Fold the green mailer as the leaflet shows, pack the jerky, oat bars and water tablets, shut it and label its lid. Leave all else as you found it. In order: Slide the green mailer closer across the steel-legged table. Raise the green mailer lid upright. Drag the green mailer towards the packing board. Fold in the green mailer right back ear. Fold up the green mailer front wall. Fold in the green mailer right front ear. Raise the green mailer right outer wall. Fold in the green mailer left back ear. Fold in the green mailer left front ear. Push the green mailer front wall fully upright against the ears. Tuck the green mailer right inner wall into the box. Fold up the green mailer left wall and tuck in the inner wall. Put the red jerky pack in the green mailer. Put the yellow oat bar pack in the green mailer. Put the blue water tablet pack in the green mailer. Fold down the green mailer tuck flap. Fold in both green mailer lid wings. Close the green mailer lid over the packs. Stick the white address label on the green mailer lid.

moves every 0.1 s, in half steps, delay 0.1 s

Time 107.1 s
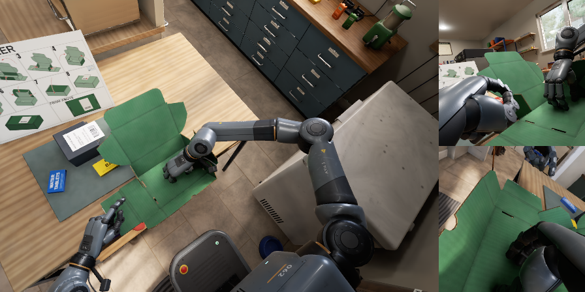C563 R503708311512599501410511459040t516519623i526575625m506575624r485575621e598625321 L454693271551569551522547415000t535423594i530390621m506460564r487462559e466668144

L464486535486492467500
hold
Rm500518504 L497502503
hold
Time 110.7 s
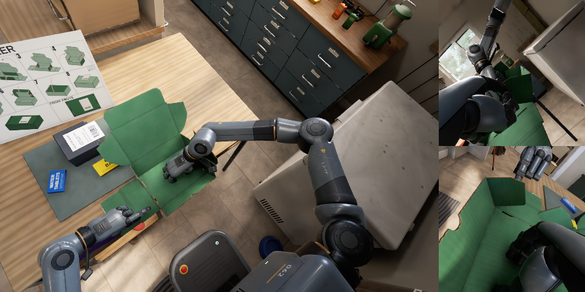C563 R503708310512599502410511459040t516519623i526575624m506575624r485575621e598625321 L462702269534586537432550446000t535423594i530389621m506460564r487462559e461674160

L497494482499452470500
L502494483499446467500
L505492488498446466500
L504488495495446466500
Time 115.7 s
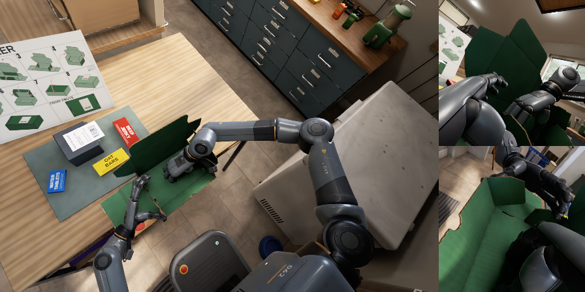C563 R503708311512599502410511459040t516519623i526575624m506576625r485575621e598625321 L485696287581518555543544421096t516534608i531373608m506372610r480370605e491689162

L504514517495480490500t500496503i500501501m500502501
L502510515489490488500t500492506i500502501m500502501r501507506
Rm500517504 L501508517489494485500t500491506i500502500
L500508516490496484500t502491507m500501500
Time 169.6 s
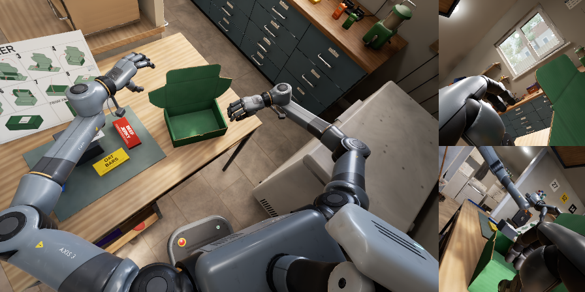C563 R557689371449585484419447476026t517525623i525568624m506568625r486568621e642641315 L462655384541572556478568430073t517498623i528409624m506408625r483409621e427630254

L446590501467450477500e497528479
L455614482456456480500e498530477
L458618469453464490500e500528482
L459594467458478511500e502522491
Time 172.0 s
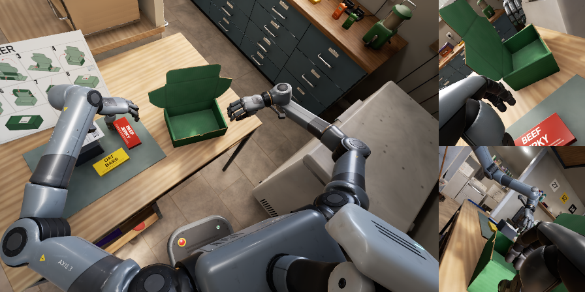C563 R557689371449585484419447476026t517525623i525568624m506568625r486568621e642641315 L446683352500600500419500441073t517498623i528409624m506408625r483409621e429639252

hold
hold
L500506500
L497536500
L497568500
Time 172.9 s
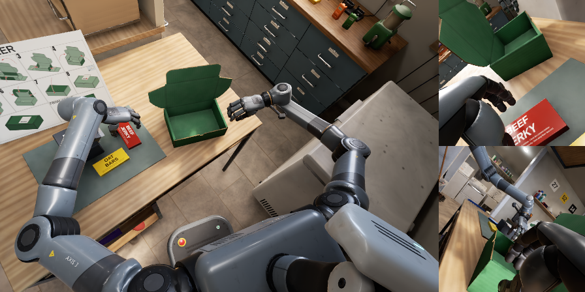C563 R557689371449585484419447476026t517525623i525568624m506568625r486568621e642641315 L446703353500600500418500442073t517498623i528409624m506408625r483409621e433647254

L500526500
L500514500
L498510499
hold
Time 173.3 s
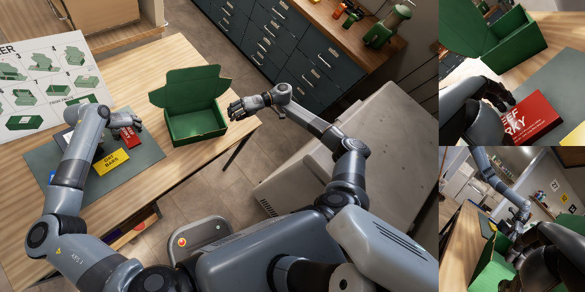C563 R557689370449585485419447476026t517525623i525568624m506568625r486568621e642641315 L446707353500600500418500442073t517498623i528409624m506409624r483409621e434649254

Lt500496500i500504500m500503500r500502500
Lt500494500i499506500m500505500r500504500
Lt500493500i499506500r500504500
Li499506500r500505500
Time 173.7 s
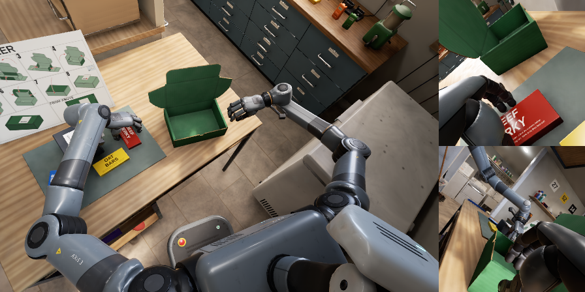C563 R557689370449585485419447476026t517525623i525568624m506568625r486568621e642641315 L446707353500600501418500443070t517498623i527413624m506410624r484412621e434649254

Lt500493500i499506500m500505500r500505500
Lt500493500m500505500r500505500
Lt500493500i499505500m500505500r500505500
Lt500492500i499505500m500505500r500505500
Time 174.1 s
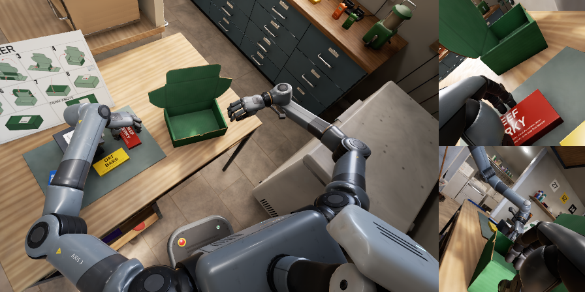C563 R557689370449585485419447476026t517525623i525568624m506568625r486568621e642641315 L446707353500600500418500442065t517496623i527416624m506414624r484418621e434649254

Lr500505500
Li499505500m500505500r500505500
Lt500492500r500505500
Lm500505500r500505500
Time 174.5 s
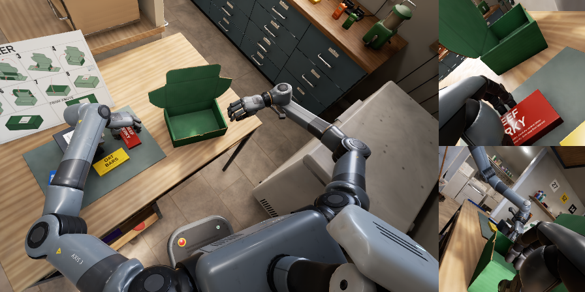C563 R557689370449585485419447476026t517525623i525568624m506568625r486568621e642641315 L446707353500600500418500442060t516494623i527416625m506419624r485424621e434649254

Li500501500r500505500
Lt500497500m500504500r500500499
Lm500504500r500499500
Lm500504500
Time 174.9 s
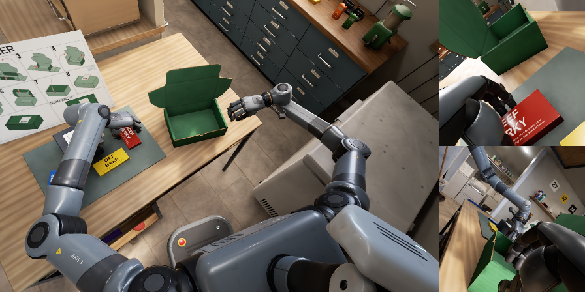C563 R557689370449585485419447476026t517525623i525568624m506568625r486568621e642641315 L446707353500600500418500442057t516493623i527416624m506423624r485424621e434649254

Lt500497501m500504501
Lm500504501
Lm500504500
Lt500493500i500502500m500501500r500501500
Lt501485499i500506500m500502499r500502499
Lt501478498i499510499m500504499r500503499
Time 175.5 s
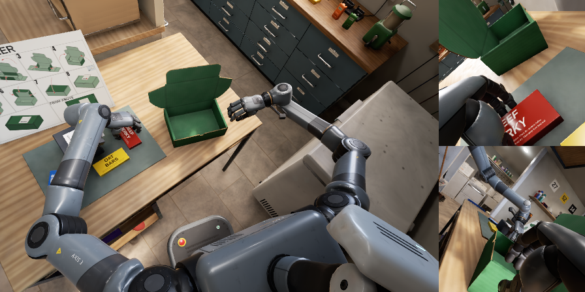C563 R557689370449585485419447476026t517525623i525568624m506568625r486568621e642641315 L446707353500600500418500442056t517493624i527418625m506424625r485425621e434649254

L498508499t501478498m500506499r500503499
L498496499t501478498i499509500m500508499
L500478500i500507500m500509499
L500438500i499508499m500510498r500504500
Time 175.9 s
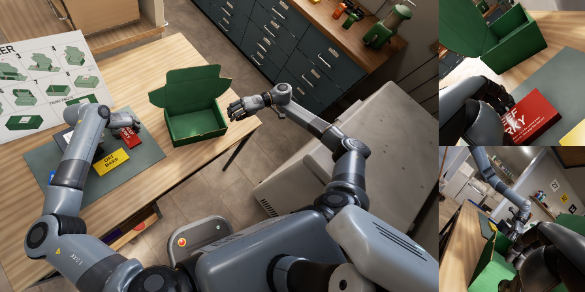C563 R557689371449585484419447476026t517525623i525568624m506568625r486568621e642641315 L446706353500600500418500442049t517488624i526422625m506423625r485425621e433648254

L500406500
L500420500e484464497
L500454500
L500482500
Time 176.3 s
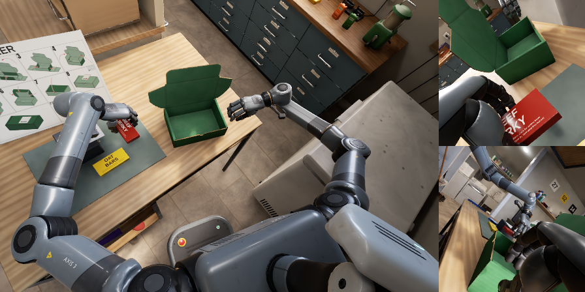C563 R557689370449585485419447476026t517525623i525568624m506568625r486568621e642641315 L446690353500600500418500442049t517489624i526423625m506424625r485425621e430642253

hold
hold
hold
L518468495500474500500
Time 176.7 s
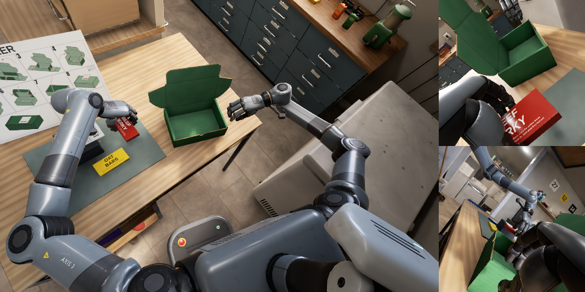C563 R557689371449585484419447476026t517525623i525568624m506568625r486568621e642641315 L446689353500600500418500442049t517489624i526423625m506424625r485425621e430641253

L535442491499448502500
L540454487500438500500
L537482488500438500500
L533496492500438500500
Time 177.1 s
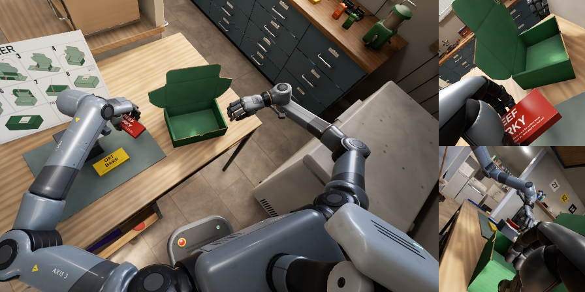C563 R557689370449585484419447476026t517525623i525568624m506568625r486568621e642641315 L453681351499600500445499416049t517489624i526423625m506424625r485425621e426638243

L531500495500438497500
L531500492500438497500
L535500491500442500500
L542500491500452500500
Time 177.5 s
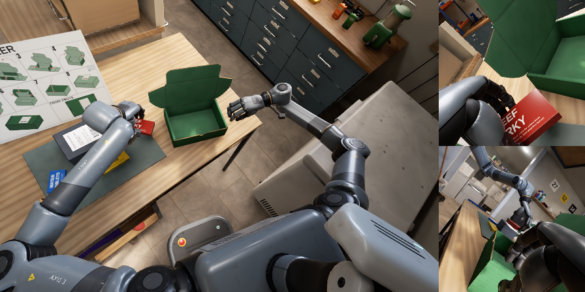C563 R557689371449585484419447476026t517525623i525568624m506568625r486568621e642641315 L459680349500600500483500401049t517489624i526423625m506424625r485425621e425640240

L551500497500462500500
L570500511500472500500
L591502526500478500500
L611504541499482502500
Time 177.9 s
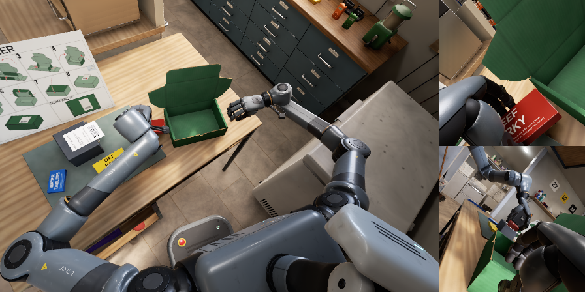C563 R557689371449585484419447476026t517525623i525568624m506568625r486568621e642641315 L473681350500600500516500401049t517489624i526423625m506424625r485425621e432649250

L623506551499486502500
L623508554500490500500
L618512553500492500500e581508587
L605524544t500480497i500507499r500504499e576504569
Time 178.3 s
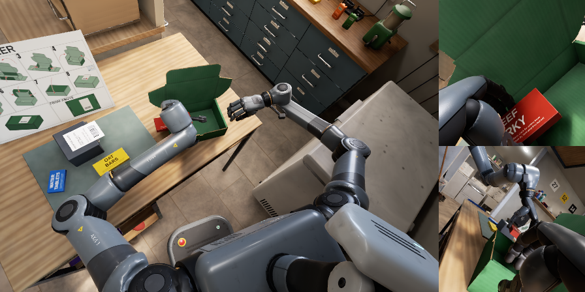C563 R557689371449585484419447476026t517525623i525568624m506568625r486568621e642641315 L499682361500600500526500403049t517489624i526423625m506424625r485425621e449653272

L589540535e567508548
L561562524501500498500e550518522
L534580513e531524504
L512586505
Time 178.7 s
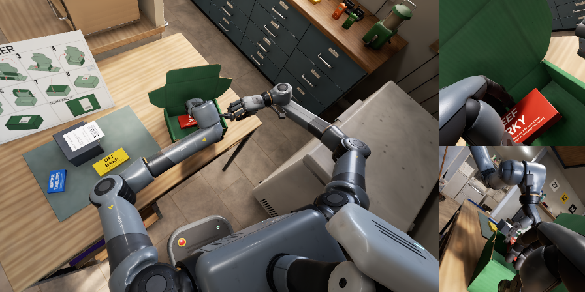C563 R557689371449585485419447476026t517525623i525568624m506568625r486568621e642641315 L516693368500600500527500404049t517489624i526423624m506424625r485426621e461656278

L503580500
L498554499
L498528499t500485498i500505499m500507498r500503500
L498512499t500495500i500502500m500502500r500501500
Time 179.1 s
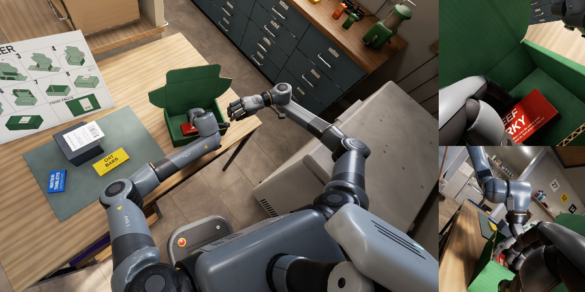C563 R557689371449585484419447476026t517525623i525568624m506568625r486568621e642641315 L517707369500600500527500404049t517489624i526423624m506424625r485426621e463660276

Lt500501500i500499500m500499500r500499500
Li500498500m500498500r500498500
Lt500501500i500498500m500497500r500498500
Lt500501500i500497500m500497501r500497500
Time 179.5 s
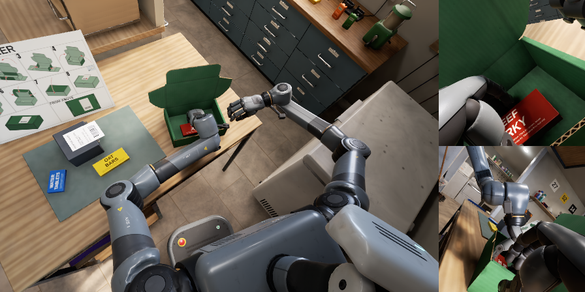C563 R557689370449585485419447476026t517525623i525568624m506568625r486568621e642641315 L517708369500600501527501404053t517492624i526422624m506424624r485424621e463660276

Lt500504500i501493500m500492501r499493500
Lt500504500i501491500m500488500r499490500
Lt500502500i501491500m500486500
Lt500499500i500497500m500488500
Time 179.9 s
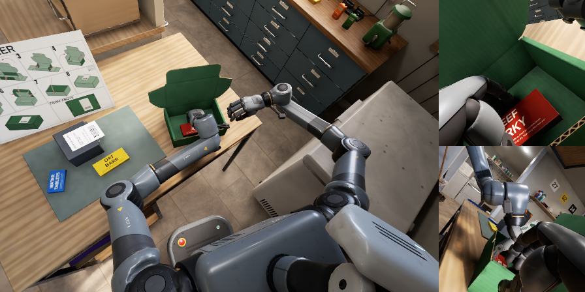C563 R557689370449585485419447476026t517525623i525568624m506568625r486568621e642641315 L518708369500600501527501404063t516495624i527414624m506417624r484416621e463660276

Lt500498500i500501500m500492500
Lm500494501
Lm500496501
Lt500496500i500502500m500500501
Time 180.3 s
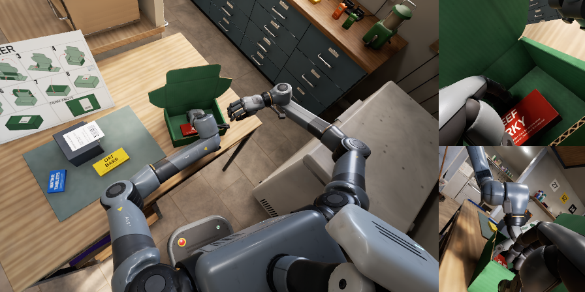C563 R557689370449585485419447476026t517525623i525568624m506568625r486568621e642641315 L518708369500600501527501404066t517494624i527414624m506409624r484413621e463660276

Lt501492500i500504500m500503500
L497496500t501488500i500506500m500505500
L497456500t500502500i500499500
L494408500t500506500e483468514
L481390491i500496500m500500501e471462509
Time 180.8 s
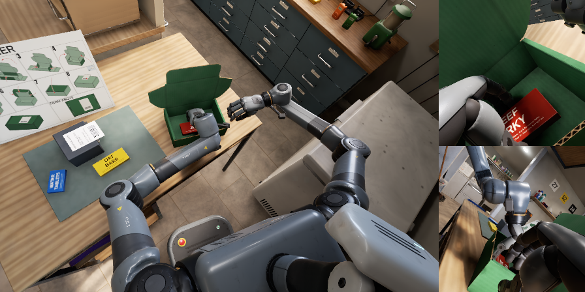C563 R557689371449585484419447476026t517525623i525568624m506568625r486568621e642641315 L517701369500600500527500404057t517488624i527416624m506414624r484413621e461657278

L463400481t500504500m500499500r500499500e460468497
L431432469t500504500i500496500m500496500r500496500
L401458461
L385478461499498502500
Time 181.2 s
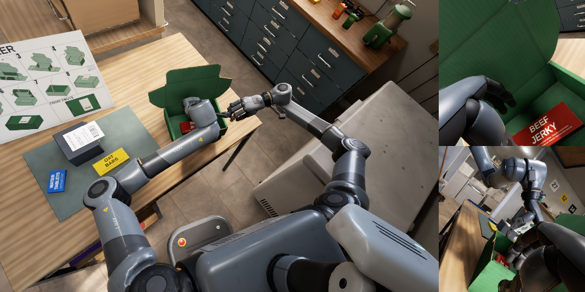C563 R557689371449585484419447476026t517525623i525568624m506568625r486568621e642641315 L506683364500600500527500404067t517495624i527412624m506412624r484411621e449653272

L381490466497494503500
L383496467497492503500e440484435
L384496465499490504500e444478433
L391494455498488506500e451480431
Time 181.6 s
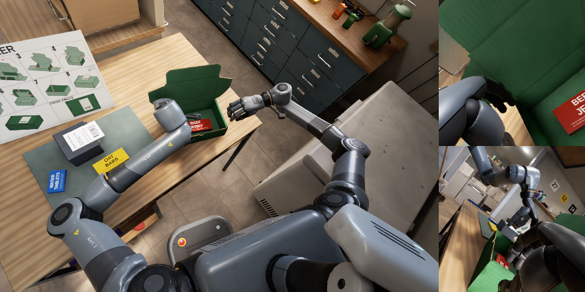C563 R557689371449585484419447476026t517525623i525568624m506568625r486568621e642641315 L480680356498600500531500405069t517496624i527410624m506410624r484410621e436650257

L400494444496486507500e457480431
L410490430495476512500
L417488419492466515500
L425500421490464515500
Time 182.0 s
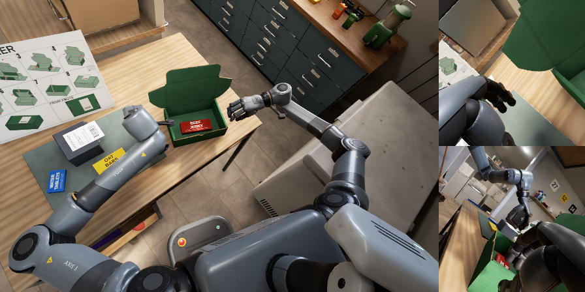C563 R557689371449585484419447476026t517525623i525568624m506568625r486568621e642641315 L458678342492600496546500411069t517496624i527410624m506410624r484410621e428645242

L436516431490466515500
L454534452491474511500
L471542472493484508500
L488528487
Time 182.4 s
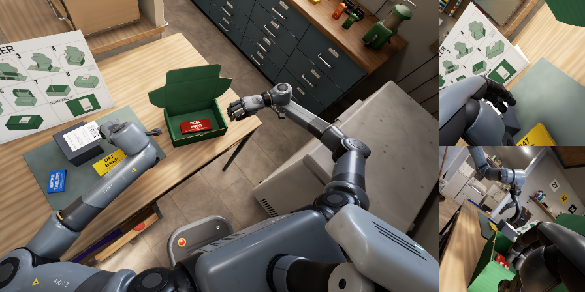C563 R557689371449585484419447476026t517525623i525568624m506568625r486568621e642641315 L446683329485598488564500423069t517496624i527410624m506410624r484410621e426645235

L497510495499498502500
hold
hold
L494528500508500491500e497500479
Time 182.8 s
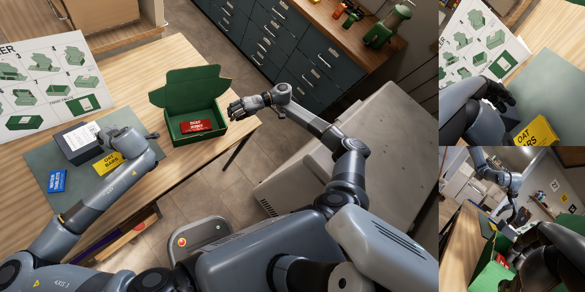C563 R557689371449585484419447476026t517525623i525568624m506568625r486568621e642641315 L445685328484598487565500424069t517496624i527410624m506410624r484410621e426646234

L487558499514498483500e497506458
L489574498512498486500
L496578499
L500572497
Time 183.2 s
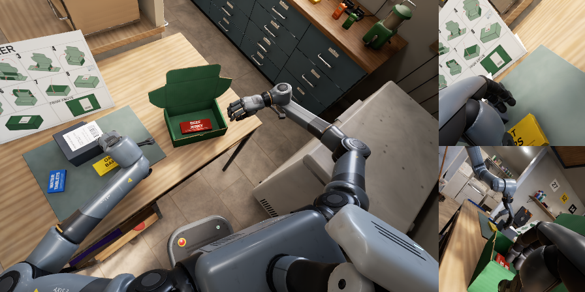C563 R557689370449585485419447476026t517525623i525568624m506568625r486568621e642641315 L444699328492600494566501425069t517496624i527410624m506410624r484411621e427649228

L497552500
L497530500
L497516497
hold
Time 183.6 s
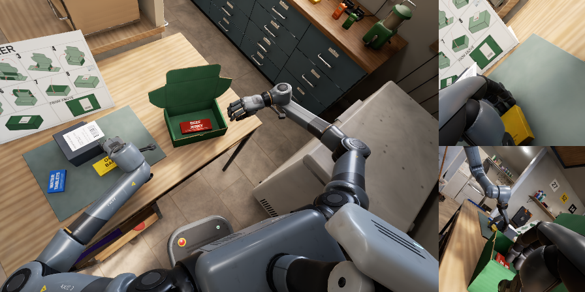C563 R557689371449585484419447476026t517525623i525568624m506568625r486568621e642641315 L444706328492600494566501425069t517496624i527410624m506410624r484411621e428652228

L498506499r500499499
hold
L497506497t500495500i499506500m500505500r500504500
Lr500505500
Lm500505500r501506500
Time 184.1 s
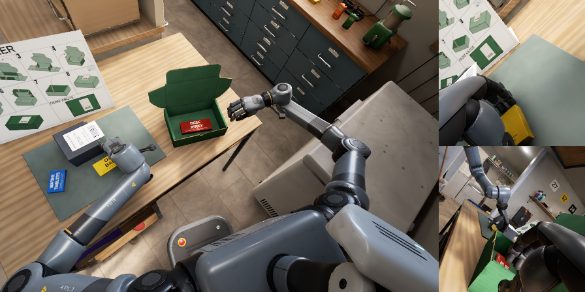C563 R557689371449585484419447476026t517525623i525568624m506568625r486568621e642641315 L444706328492600495566501425067t517495624i527411624m506413624r484412621e428652228

Lt500495500i499507500m500505500r500505500
Lm500505500r500505500
Lt500495500m500505500r500505500
Lt500495500i499507501m500505500r500505500
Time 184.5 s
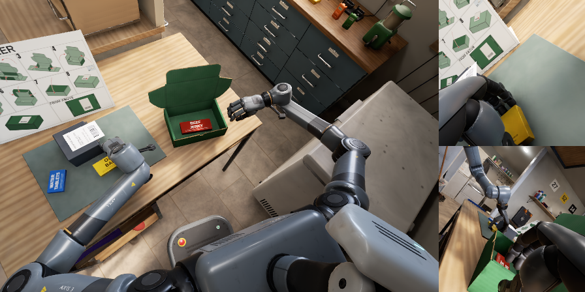C563 R557689371449585484419447476026t517525623i525568624m506568625r486568621e642641315 L443706328492600495566501425059t517491624i527413624m506419624r484420621e428652227

L500506497m500505500r500505500
Lt500501500m500501500r500500501
Lt500501500i500505500m500499500r500499500
hold
hold
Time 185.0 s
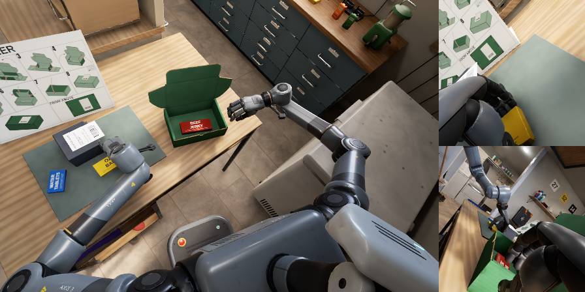C563 R557689371449585484419447476026t517525623i525568624m506568625r486568621e642641315 L443706328492600495566502425057t517491624i527414625m506420625r485421621e428652227

Lt500499500i500499500
Lt500492500i500504500m500503500r500501500
Lt501484499i499508500m500505499r500502500
Lt501479498i499512500m500506499r500503500
L501500496i499513499m500506498
L504488495t500482497i499513499m500511498r500504499
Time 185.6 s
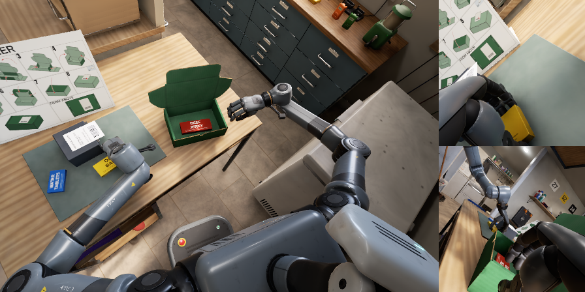C563 R557689371449585484419447476026t517525623i525568624m506568625r486568621e642641315 L443706328492600495566501425050t518485624i527417625m506420625r485421621e428652227

L508456494t500482497m500513498r500505499
L511414494m500512498e486466504
L512412492t500481497e485464505
L510438495
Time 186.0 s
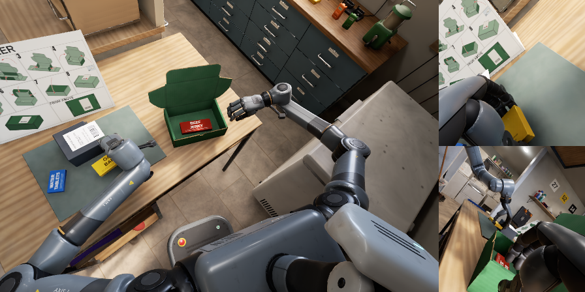C563 R557689371449585484419447476026t517525623i525568624m506568625r486568621e642641315 L445694327493600494566501425048t517486624i527421625m506422625r485423620e427648227

L504468498
L502486501
hold
hold
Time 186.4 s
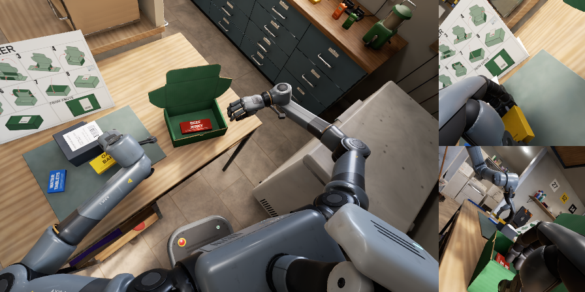C563 R557689371449585484419447476026t517525623i525568624m506568625r486568621e642641315 L446688326493600494566500425048t517486624i526421625m506422625r485423620e425645228

L516474522501476498500
L531450543503450497500
L536462550501438498500
L532486546503436500500
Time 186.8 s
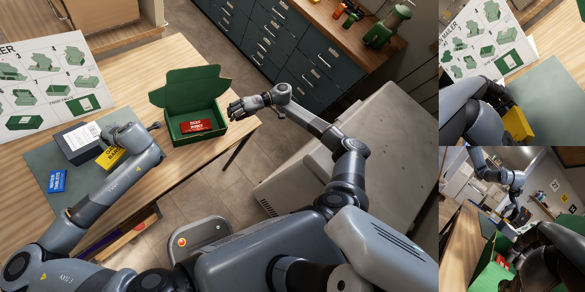C563 R557689371449585484419447476026t517525623i525568624m506568625r486568621e642641315 L451681333497600494586500449048t517486624i526421625m506422625r485423620e431651244

L531496540504438498500e528476593
L529498536504438498500e502406592
L525496535504440501500e505384589
L528496538504442501500e524406582
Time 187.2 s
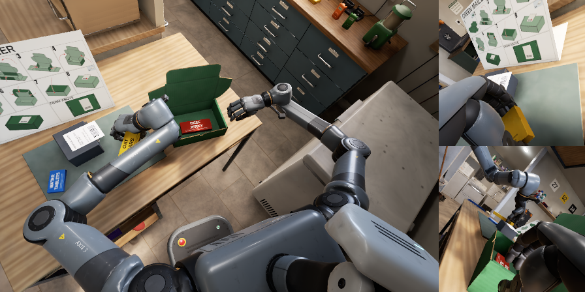C563 R557689371449585485419447476026t517525623i525568624m506568625r486568621e642641315 L458681342499600496600501493048t517486624i526421625m506422625r485423620e435637265

L540496545503452500500e542434577
L550496549503464500500e556452576
L573500547503472500500e567468569
L599502544503478500500e584478571
